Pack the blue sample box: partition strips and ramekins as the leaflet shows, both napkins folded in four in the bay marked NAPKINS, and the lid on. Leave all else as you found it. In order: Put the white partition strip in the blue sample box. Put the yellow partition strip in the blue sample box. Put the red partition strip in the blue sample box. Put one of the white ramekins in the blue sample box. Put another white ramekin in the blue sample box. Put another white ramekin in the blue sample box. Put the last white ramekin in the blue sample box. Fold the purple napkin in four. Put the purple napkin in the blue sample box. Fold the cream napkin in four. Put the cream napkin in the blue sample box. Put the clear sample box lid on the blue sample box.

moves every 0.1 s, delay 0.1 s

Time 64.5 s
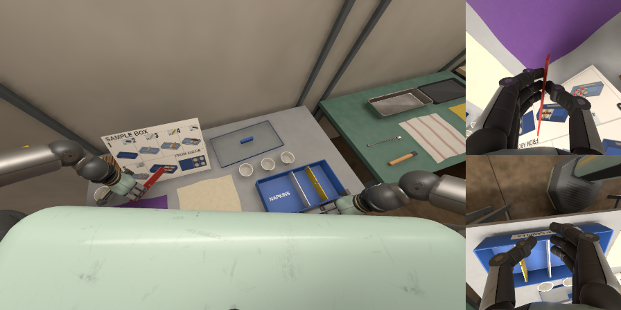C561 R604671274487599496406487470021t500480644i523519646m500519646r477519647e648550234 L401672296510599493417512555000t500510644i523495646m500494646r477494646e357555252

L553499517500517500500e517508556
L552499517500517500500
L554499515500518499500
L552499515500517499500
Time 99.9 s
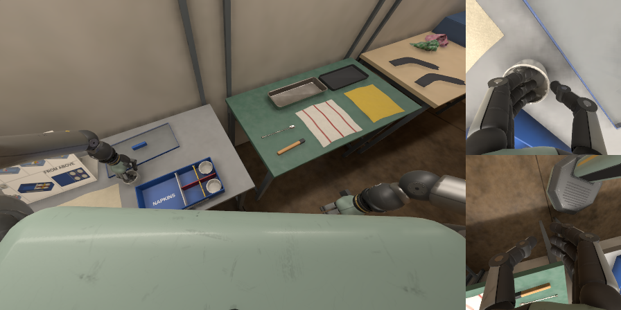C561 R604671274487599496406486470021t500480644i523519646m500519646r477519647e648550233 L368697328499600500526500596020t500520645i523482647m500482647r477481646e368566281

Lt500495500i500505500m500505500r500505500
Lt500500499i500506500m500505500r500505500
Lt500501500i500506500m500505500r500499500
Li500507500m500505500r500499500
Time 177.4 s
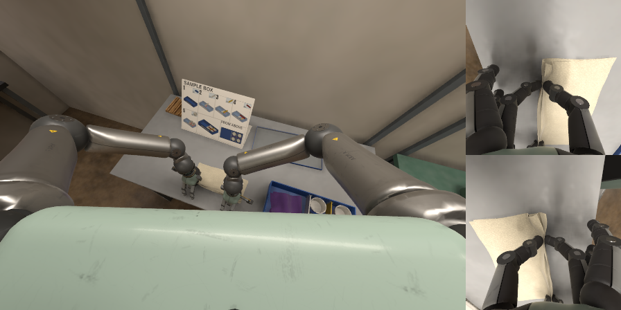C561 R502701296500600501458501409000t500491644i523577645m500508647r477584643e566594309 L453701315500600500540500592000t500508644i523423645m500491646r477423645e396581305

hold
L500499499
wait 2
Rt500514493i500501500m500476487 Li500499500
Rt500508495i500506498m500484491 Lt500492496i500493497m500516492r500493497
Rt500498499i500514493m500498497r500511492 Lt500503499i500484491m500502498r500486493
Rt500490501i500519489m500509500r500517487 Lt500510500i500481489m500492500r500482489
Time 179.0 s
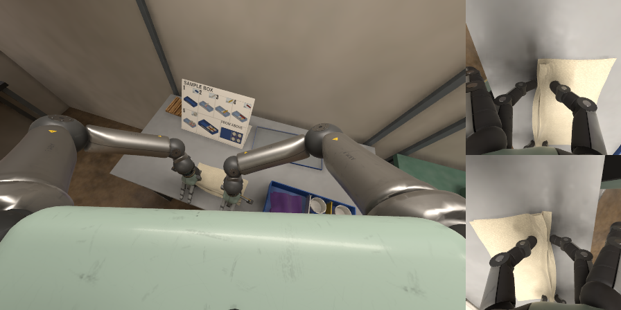C561 R502700296500600501458501409020t500480645i523602629m500518647r477601631e566594310 L453701315500600500540500592020t500520645i523400631m500482647r477398630e396580305

Li500497497
R500498499 L501497499
R501488499r500504497 L501488499
R501478499t500498500m500502500 L500477499i500497498
R500472502500501500500t500495500m500505500r500502498 L497469497
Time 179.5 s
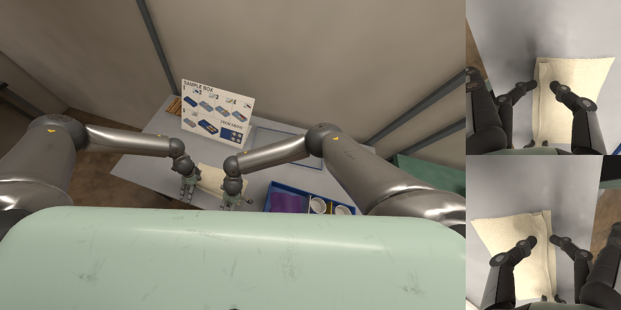C561 R502698296500600501458500409020t500480645i523603629m500518647r477601631e566593310 L453699315500600500540500592020t500520645i523400632m500482647r477397629e395579305

R497471505500504500500t500492500m500509500 L493468493
R494480508500515500500t500490500m500511500 L481473484
R491489511500525500500t500491500 L468479476
R490495513499531500500e490495503 L460483471e462482468
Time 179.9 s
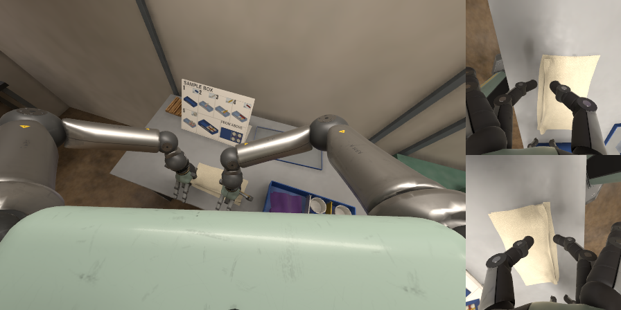C561 R501688298500600501449500414035t500473645i523603629m500526647r477603629e566589312 L448686312500600501540500592020t500520645i523398629m500482647r477397629e387572302

R489498515500532500500e486490505 L459486469e463483463
R488499518500532500500e488496502 L459486469e463483456
R488500518500532500500 L459486468e465483450
R489499518500532500500 L459485469e468483444
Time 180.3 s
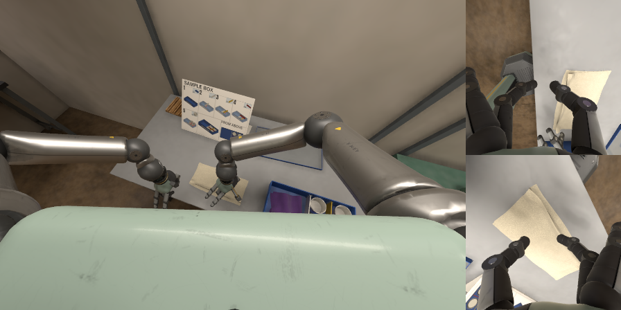C561 R496687305500600500415500447045t500467645i523603629m500531647r477603629e563587314 L431680300500600500540500592020t500520645i523398629m500482647r477397629e371565285

R489499517500532500500e487496502 L459485469e472483438
R489499516500531500500e486494502 L461486470e478483437
R488499518500531500500e487500499 L462487471
R489500517500531501500e489505497 L473491478
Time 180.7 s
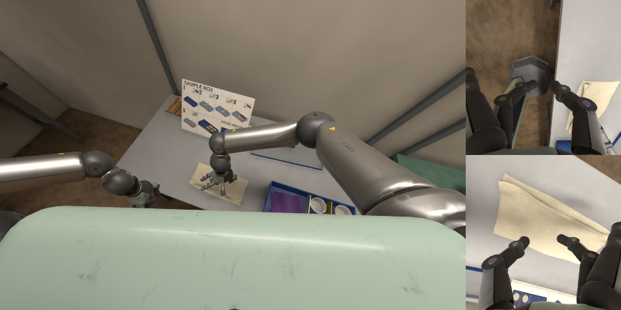C561 R491687313501600500400501492046t500467645i523603629m500531647r477603629e557587314 L413674286500600500540500592020t500520645i523398629m500482647r477397629e359557258

R489500516500530501500 L484494486
R492499514500524500500 L493496494
R495499510500517500500
R497499504501509500500 L500499500501500501500
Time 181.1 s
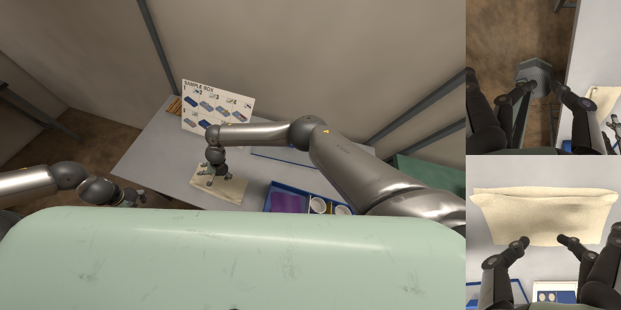C561 R486687321500600499406501534046t500467645i523603629m500531647r477603629e553589313 L405671280500600500540500592020t500520645i523398629m500482647r477397629e357554244

hold
R501499498 L501499498500500500500
hold
hold
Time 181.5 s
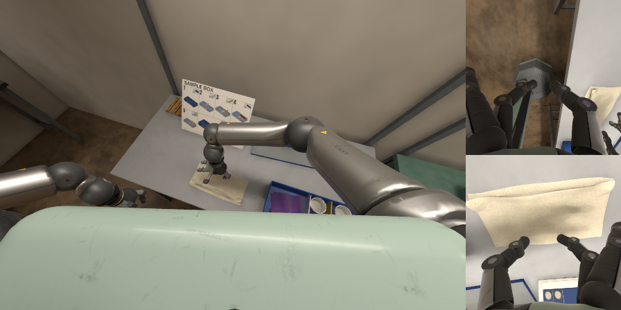C561 R485687322501600500409501542046t500467645i523603629m500531647r477603629e552589312 L404671280500600501540500592020t500520645i523398629m500482647r477397629e357554243

hold
hold
R500510496500498500500
R499521493500497501500
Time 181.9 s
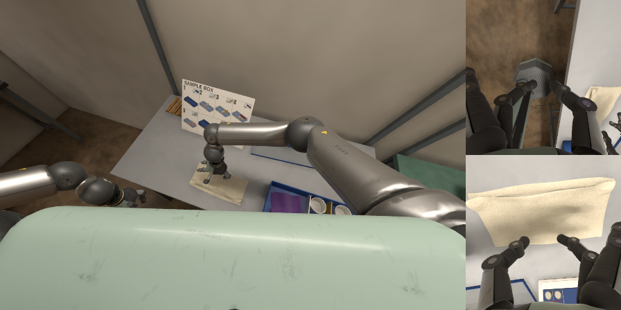C561 R485687322501600500409501542046t500467645i523603629m500531647r477603629e552589312 L404671280500600500540500592020t500520645i523398629m500482647r477397629e357554243

R498527491500496501500
R498526493500496500500
R499522494
R499514497
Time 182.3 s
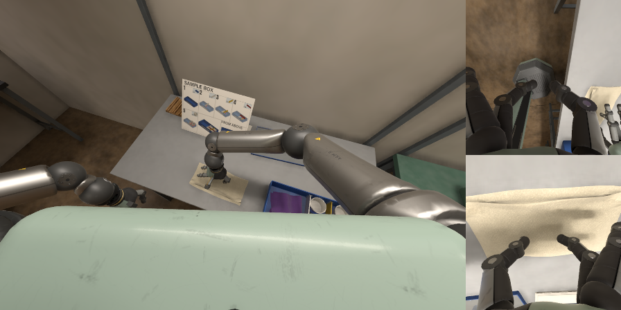C561 R484698319500600499407501537046t500467645i523603629m500531647r477603629e549594309 L404671280500600500540500592020t500520645i523398629m500482647r477397629e357554243

R501510498501499500500
R501508499
R501505499
hold
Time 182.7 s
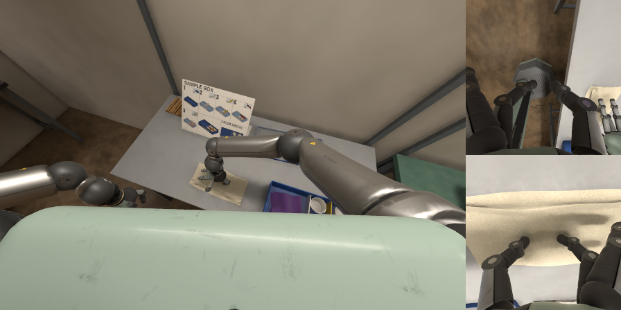C561 R484703319501600500407501535046t500467645i523603629m500530646r477603629e548597307 L404671280500600500540500592020t500520645i523398629m500482647r477397629e357554244

hold
Rt500501500
Rm500501501
hold
Rt500502500m500499501 L501499499
Rt500505500m500496500
hold
Rt500505500m500496500
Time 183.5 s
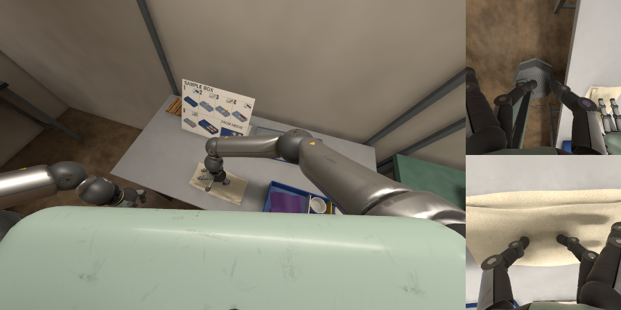C561 R484703319501600500406500535044t500468645i523603629m500529646r477603629e548597307 L404671281500600500540500592020t500520645i523398629m500482647r477397629e357554244

Rt500505500m500496500
Rt500505500m500496500
Rt500505500
R501502498500500501500t500505500m500496500
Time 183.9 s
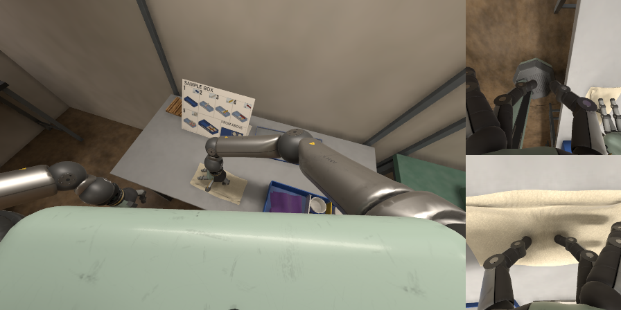C561 R484703319501600500406501535037t500471645i523603629m500525646r477603629e547597307 L404671280500600500540500592020t500520645i523398629m500482647r477397629e357554244

Rt500505500m500496501
R501502499
Rt500504500m500496500
Rt500504500m500495500
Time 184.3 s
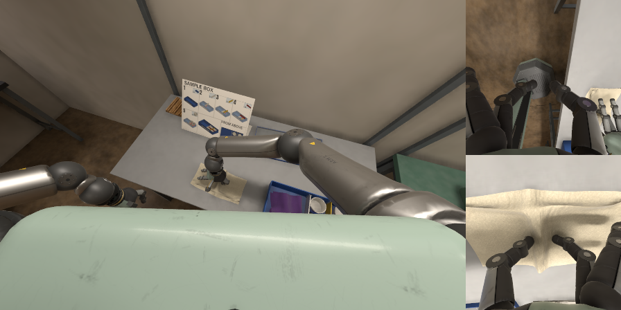C561 R484703319500600500406500535029t500476645i523603629m500522646r477603629e548597307 L404671280500600500540500592020t500520645i523398629m500482647r477397629e357554244

Rt500504500
Rt500504500m500496500
Rt500504500m500496500
Rm500496501
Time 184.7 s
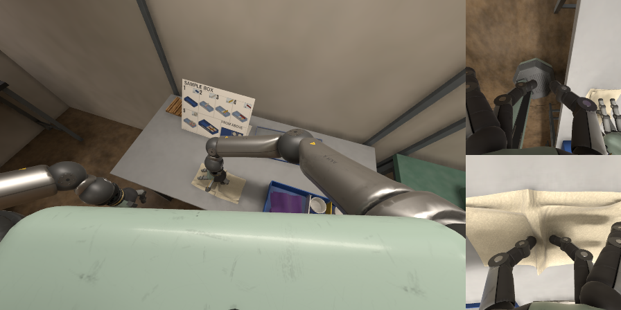C561 R484703319500600500406500535020t500479644i523603629m500517646r477603629e548597307 L404671280500600500540500592020t500520645i523398629m500482647r477397629e357554244

Rt500503501m500496501
Rt500503501m500496501
Rt500504500m500496500
Rt500504500m500495500
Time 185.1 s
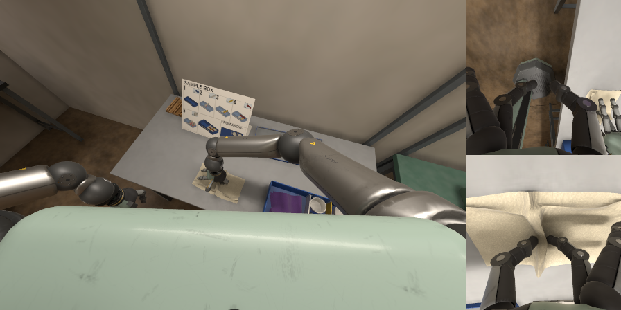C561 R484703319500600500406500535012t500482645i523603629m500512647r477603629e548597307 L404671280500600500540500592020t500520645i523398629m500482647r477397629e357554244

Rt500505500m500495500
Rt500499500m500495500
Rt500499500m500495500
Rm500495500
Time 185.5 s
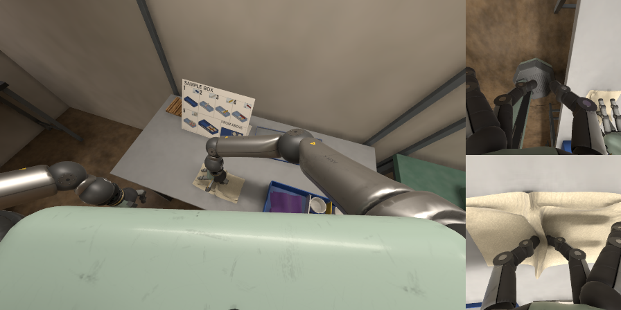C561 R484703319500600500406500535006t500485645i523603629m500508647r477603629e548597307 L404671280500600500540500592020t500520645i523398629m500482647r477397629e357554244

Rm500495500
Rt500504499m500494497r500499501
Rt500513496i500495504m500483491r500495504
Rt500520491i500494505m500474483r500494505
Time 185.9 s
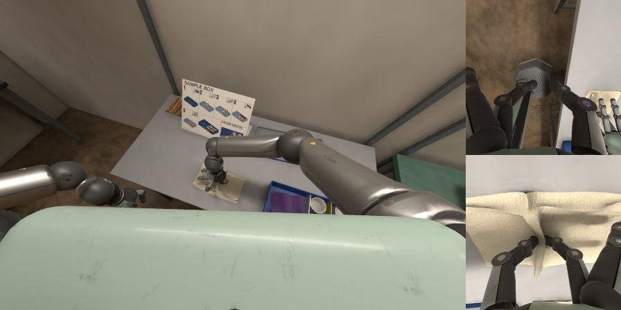C561 R484703319500600500406500535004t500483645i523603629m500505647r477603629e548597307 L404671280500600500540500592020t500520645i523398629m500482647r477397629e357554244

Rt500520491i500494505m500472482r500494505
Ri500494505m500472482r500494505
Ri500494505r500494505
Ri500493505r500493505
